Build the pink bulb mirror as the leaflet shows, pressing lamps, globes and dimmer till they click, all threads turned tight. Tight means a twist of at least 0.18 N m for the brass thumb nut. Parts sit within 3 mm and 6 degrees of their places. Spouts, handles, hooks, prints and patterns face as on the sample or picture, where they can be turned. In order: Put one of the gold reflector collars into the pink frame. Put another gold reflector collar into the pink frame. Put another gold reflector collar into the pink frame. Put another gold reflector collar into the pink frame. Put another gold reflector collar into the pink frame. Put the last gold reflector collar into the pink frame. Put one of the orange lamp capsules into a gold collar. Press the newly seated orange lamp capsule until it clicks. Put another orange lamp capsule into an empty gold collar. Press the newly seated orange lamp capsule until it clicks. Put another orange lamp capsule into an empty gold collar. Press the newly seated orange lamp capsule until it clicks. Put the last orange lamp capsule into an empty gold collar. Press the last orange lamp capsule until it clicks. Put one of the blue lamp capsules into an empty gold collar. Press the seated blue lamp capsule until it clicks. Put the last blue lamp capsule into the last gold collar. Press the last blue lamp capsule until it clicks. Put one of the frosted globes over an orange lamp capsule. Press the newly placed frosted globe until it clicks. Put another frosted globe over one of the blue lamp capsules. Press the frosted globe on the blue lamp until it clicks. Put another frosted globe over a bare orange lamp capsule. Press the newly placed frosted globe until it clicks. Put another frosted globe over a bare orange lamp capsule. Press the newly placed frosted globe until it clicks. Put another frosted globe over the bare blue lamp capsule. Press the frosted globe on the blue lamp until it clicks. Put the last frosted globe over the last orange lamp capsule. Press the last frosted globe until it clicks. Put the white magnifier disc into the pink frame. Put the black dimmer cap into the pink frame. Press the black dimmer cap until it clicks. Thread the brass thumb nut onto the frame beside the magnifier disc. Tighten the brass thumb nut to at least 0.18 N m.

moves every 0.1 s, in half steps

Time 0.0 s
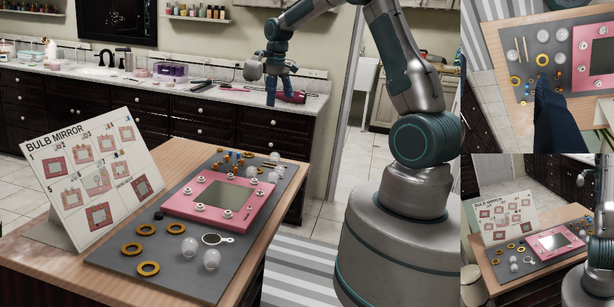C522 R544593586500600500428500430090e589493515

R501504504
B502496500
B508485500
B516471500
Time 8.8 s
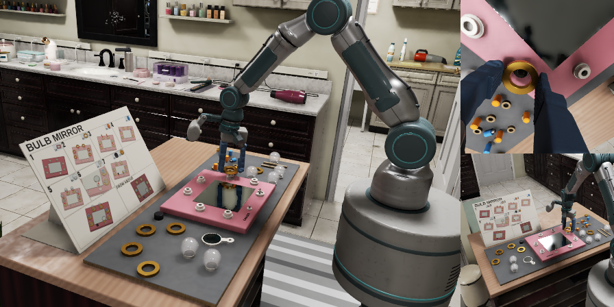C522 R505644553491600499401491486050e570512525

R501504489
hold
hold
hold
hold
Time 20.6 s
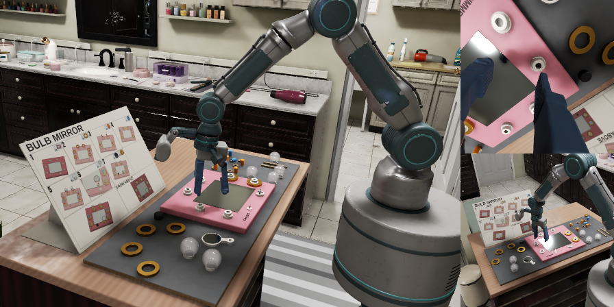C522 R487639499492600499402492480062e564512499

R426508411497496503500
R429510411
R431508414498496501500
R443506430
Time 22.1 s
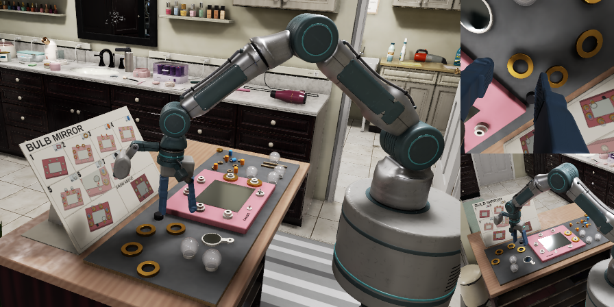C522 R467641477491600498403491477062e552525487

hold
R503514500
R503528500
R503548500
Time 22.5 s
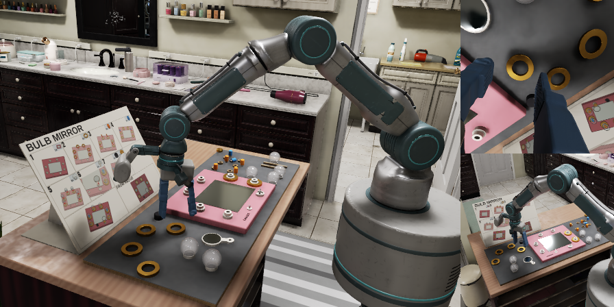C522 R467645477491600498403491477062e551527487

R503556500
R504554502
R506542500
R506524500
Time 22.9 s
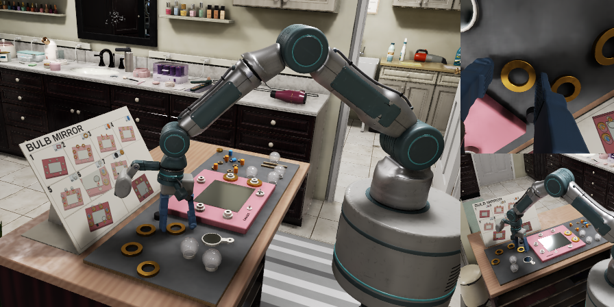C522 R468655477491600498403491477062e547532487

R506512500
R506504500
hold
R503500500
R503500500500500500483
hold
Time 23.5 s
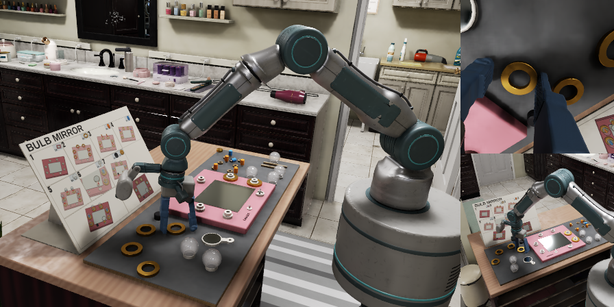C522 R468656477491600498403491477062e547532486

R503500500
hold
hold
hold
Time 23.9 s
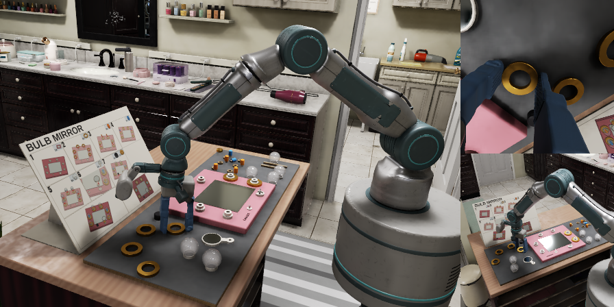C522 R468656477491600498403491477050e547532486

R503500500500500500493
R503500500500500500504
hold
hold
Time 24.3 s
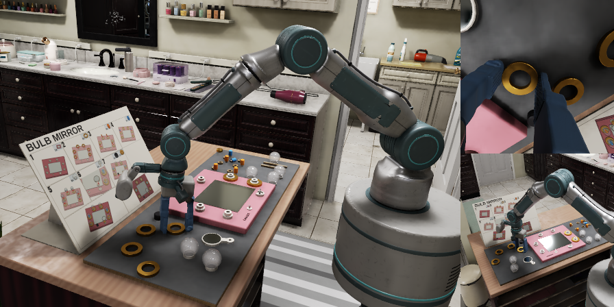C522 R468656477492600498403491477050e547532487

hold
hold
R507478505
R513456512
R526434530
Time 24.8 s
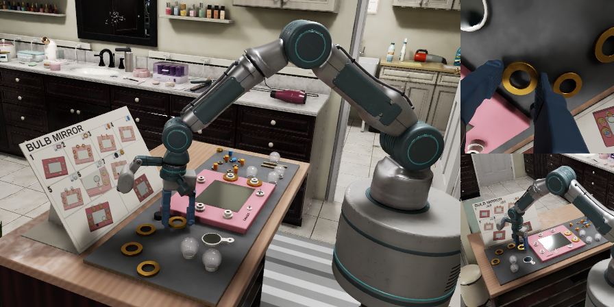C522 R470650479491600498403491477050e549529487

R539432546
R552452564500500500500
R558482571
R551508562
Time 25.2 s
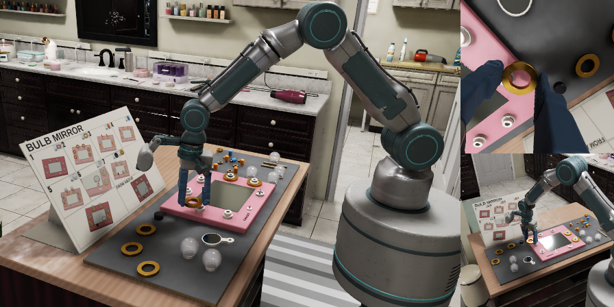C522 R480642492491600497403490477050e558518494

R538516544
R522512523
hold
hold
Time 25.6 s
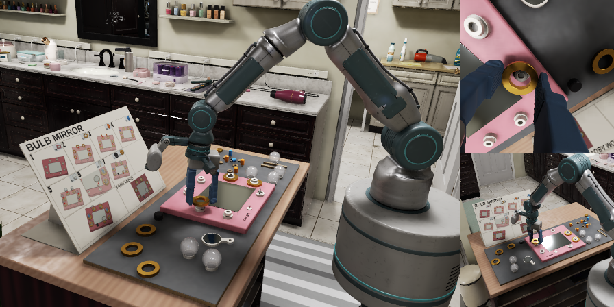C522 R483644496491600498403491477050e559517497

hold
R501510502
R501518502
R501520502
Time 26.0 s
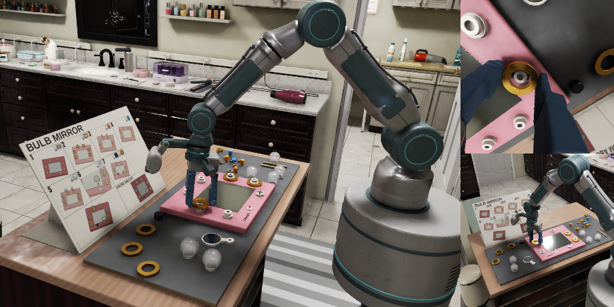C522 R483646496491600498403491477050e558518497

R503516500
R503512500
R503512500
R503514500
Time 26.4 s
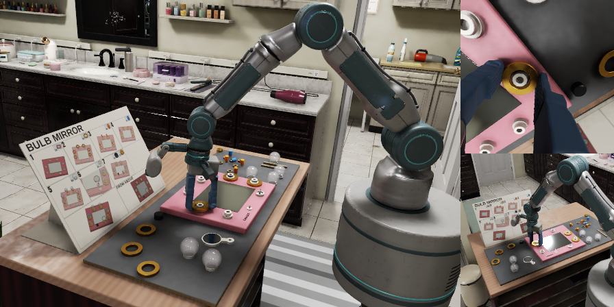C522 R483649496491600498403491477050e557519497

R503516500
R503510500
hold
hold
R503500500
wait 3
R503500500500500500512
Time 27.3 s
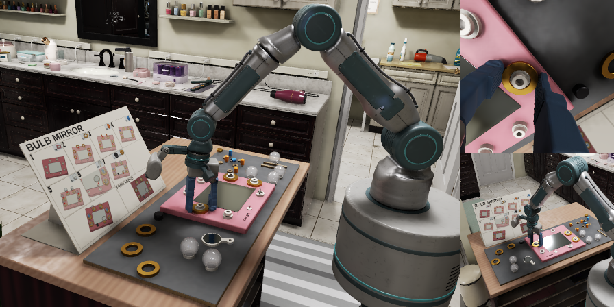C522 R483650496491600498403491477050e556520497

hold
hold
hold
hold
hold
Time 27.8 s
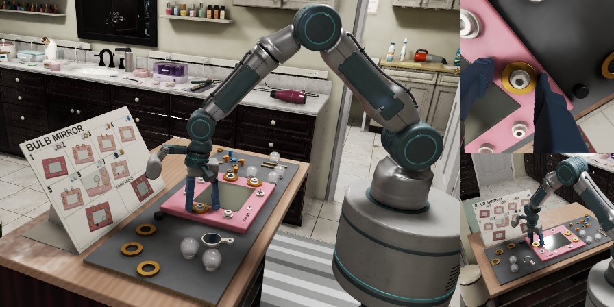C522 R483650496492600498403491477062e556520497

R498490491
R490478479
R482464460
R479458442
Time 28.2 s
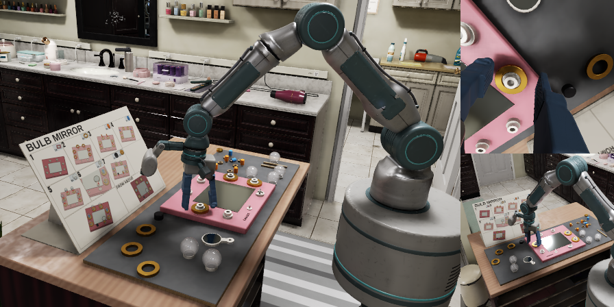C522 R480645491492600498403491477062e557519495

R473460423
R467468412
R463478408
R463484405498500501500
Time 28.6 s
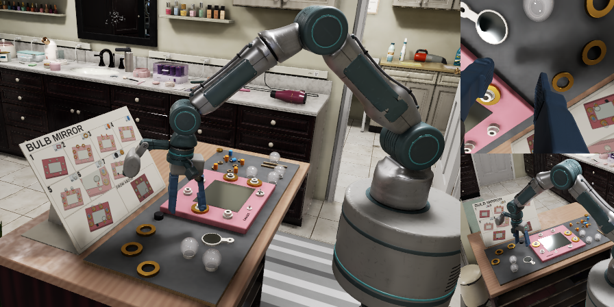C522 R473639473492600498403492477062e556521486

R463488402
R465492404
R463498405
R463502405
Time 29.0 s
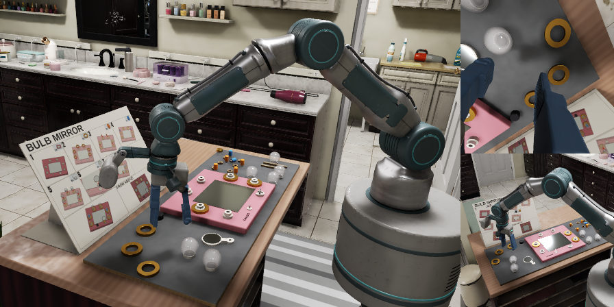C522 R465637453492600498403492477062e552528476

R465510404
R466518408
R473520426
R481518448
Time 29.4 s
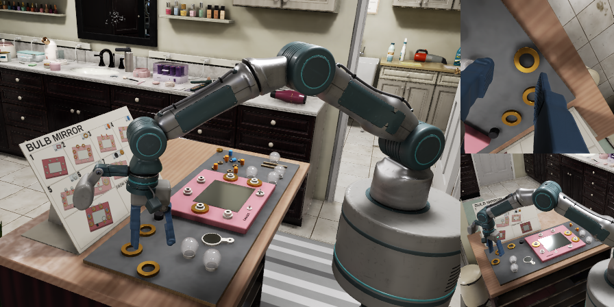C522 R458641435492600498403492477062e546540467

R491510474
R499504493
hold
hold
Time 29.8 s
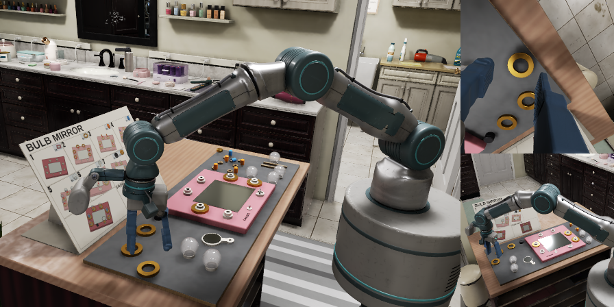C522 R457642433491600498403491477062e545543465

R503514500
R502530499
R502548499
R502554499
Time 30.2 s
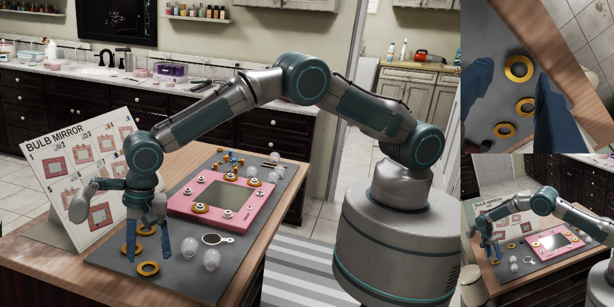C522 R456648433491600498403491477062e544546464

R506552500
R506540500
R508524501
R508512501
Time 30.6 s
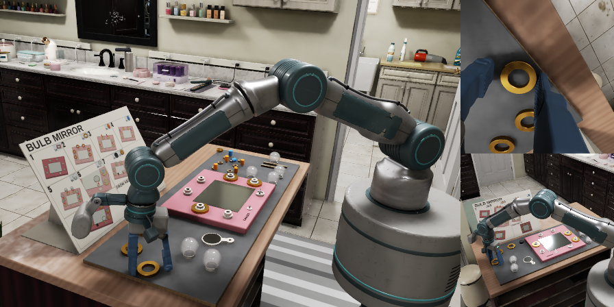C522 R457656433491600498403491477062e543549464

R506504500
hold
R503500500501500502484
hold
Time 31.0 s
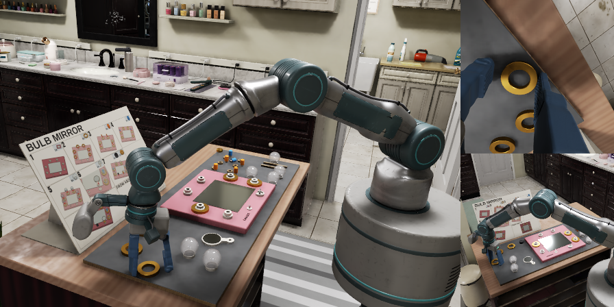C522 R458656433491600498403491477061e543549464

hold
hold
R503500500500500500492
hold
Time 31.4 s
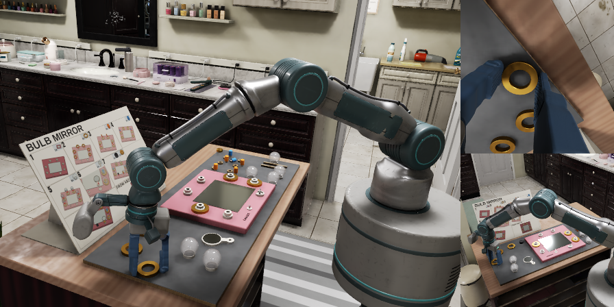C522 R458656433491600498403491477050e543549464

R503500500
R503500500500500500504
hold
hold
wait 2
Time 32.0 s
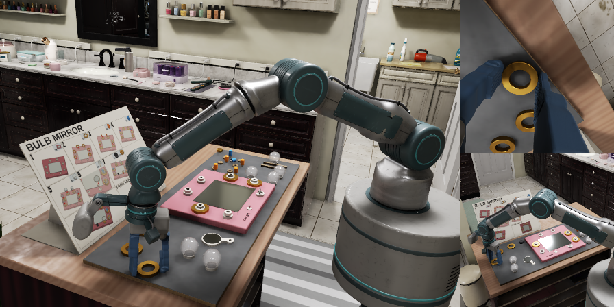C522 R458656433491600498403491477050e543549464

R505478503
R512454511
R522430526
R536424542
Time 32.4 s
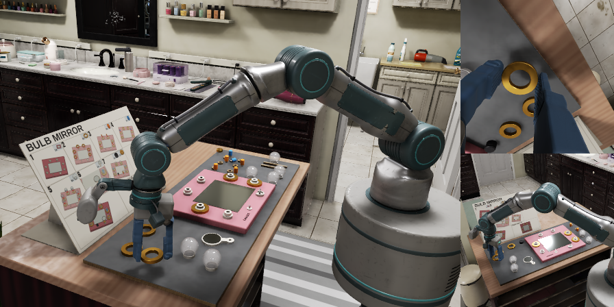C522 R460646437490600498403490477050e546542466

R552434561
R565454576
R572476583
R574490587
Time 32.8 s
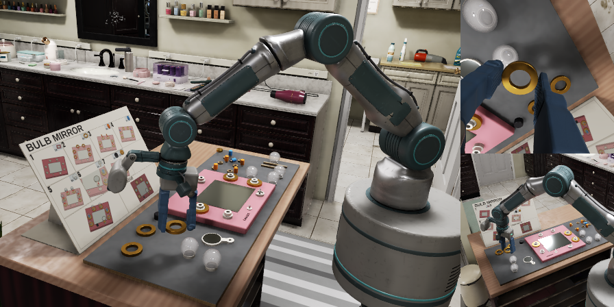C522 R473637452490599498403490477050e556524474

R576502588
R576508588
R576514588
R574518587
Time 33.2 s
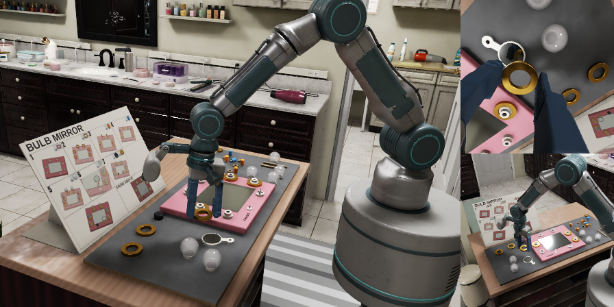C522 R489639470490599498403490477050e564514483

R574522587
R572526583
R560524570
R543518550
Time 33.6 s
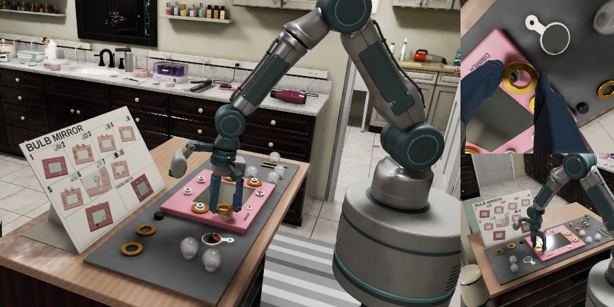C522 R502643486490600498403490477050e569508491

R525510526
hold
hold
hold
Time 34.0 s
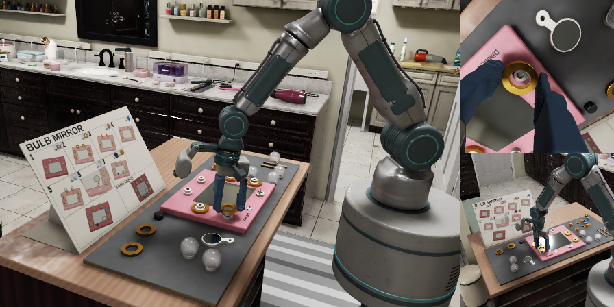C522 R503644488491600498403491477050e570508493

R503506500
R503512500
R503516500
R503516500
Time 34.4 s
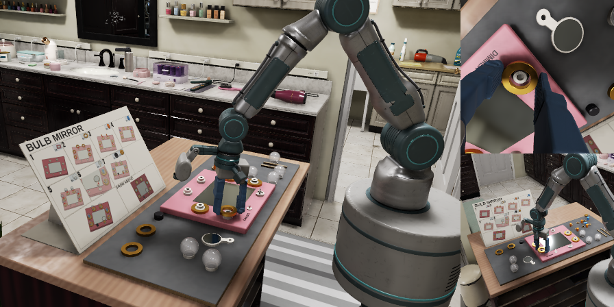C522 R504647488491600498403491477050e568509493

R503516500
R503514500
R503514500
R503514500
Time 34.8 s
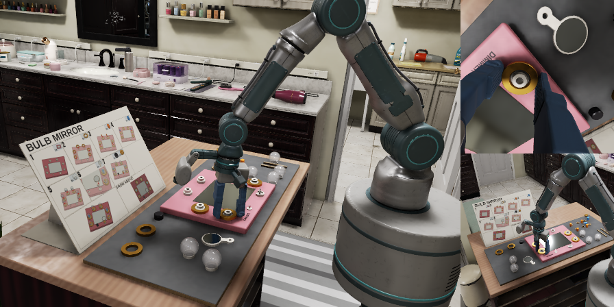C522 R504649488491600498403491477050e567510493

R502510499
hold
hold
R503502500500500500512
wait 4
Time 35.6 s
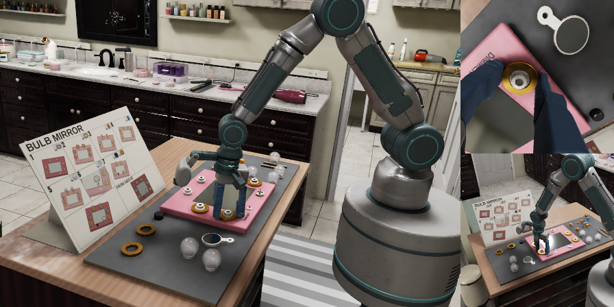C522 R504650488491600498403491477050e566511492

hold
hold
hold
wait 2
R493486495498498501500
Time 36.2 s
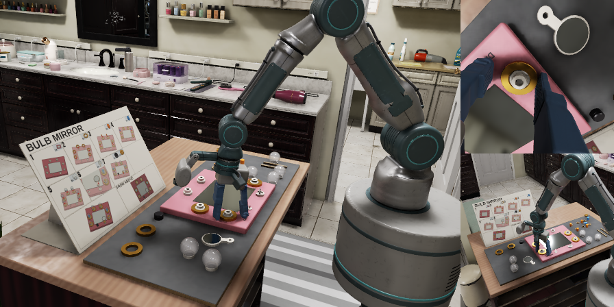C522 R504650488491600498403491477062e566511492

R482470489
R465456477500496500500
R452454465500492500500
R434462454500490500500
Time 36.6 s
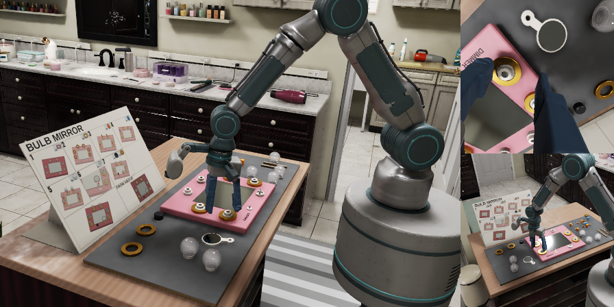C522 R496642484491600497404491474062e567510491

R422474446500490500500
R416486443500490500500
R415494441498488501500
R414500442500488503500
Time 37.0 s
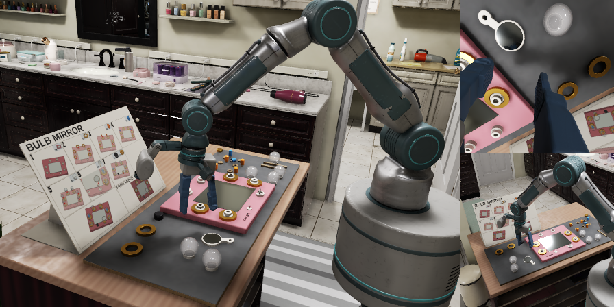C522 R479639472492600497406491467062e559518486

R412504441500488503500
R414506440500488503500
R415508441498488501500
R415508444498490501500
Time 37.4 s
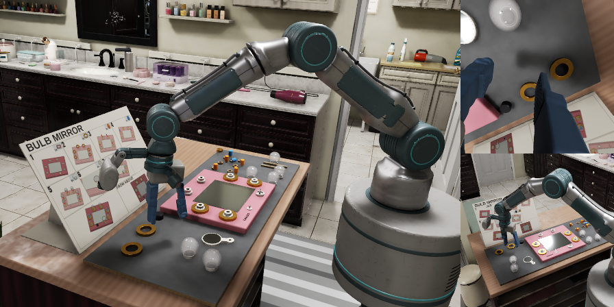C522 R460640460492600497409492459062e548532479

R418510444500490503500
R431508454500490503500
R452506465
R474502482
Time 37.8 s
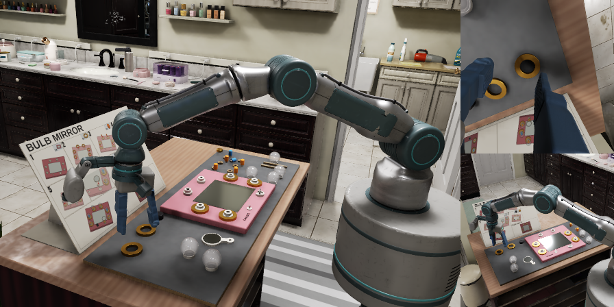C522 R445641450493600496412492453062e539550474

R495500494500498503500
hold
R503500500498500501500
R503502500
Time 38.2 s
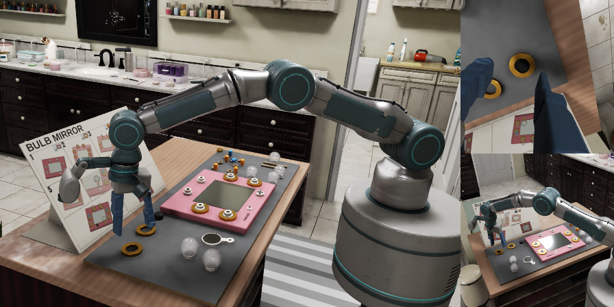C522 R444641450492600496413491452062e539551474

hold
R503502500
R503512500
R502528499
